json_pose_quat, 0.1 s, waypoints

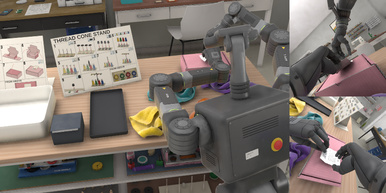R 671 -284 121, -10 7 -99, 46 89 1, 28, tips 15 25 124, 21 69 126, 4 68 126, -12 69 122, -28 71 110. L 621 -238 114, 78 -26 -57, -55 18 -82, 0, tips 16 -41 123, 21 -50 125, 4 -50 124, -12 -43 119, -27 -49 109. Base. Camera -590 616 856, 77 -30 -56, -40 -92 -5
{"right": {"position": [0.671, -0.284, 0.121], "rotation": [0.058, -0.237, -0.970, -0.022], "gripper": 0.028, "thumb": [0.015, 0.025, 0.124], "index": [0.021, 0.069, 0.126], "middle": [0.004, 0.068, 0.126], "ring": [-0.012, 0.069, 0.122], "little": [-0.028, 0.071, 0.110]}, "left": {"position": [0.621, -0.238, 0.114], "rotation": [0.270, -0.519, 0.719, -0.374], "gripper": 0.000, "thumb": [0.016, -0.041, 0.123], "index": [0.021, -0.050, 0.125], "middle": [0.004, -0.050, 0.124], "ring": [-0.012, -0.043, 0.119], "little": [-0.027, -0.049, 0.109]}, "base": [0.000, 0.000, 0.000]}

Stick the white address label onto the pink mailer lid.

{"right": {"position": [0.681, -0.261, 0.096], "rotation": [0.058, -0.244, -0.968, -0.024], "thumb": [0.015, 0.025, 0.125]}, "left": {"position": [0.622, -0.239, 0.113], "thumb": [0.019, -0.069, 0.109], "index": [0.019, -0.026, 0.111], "middle": [0.006, -0.036, 0.115]}}
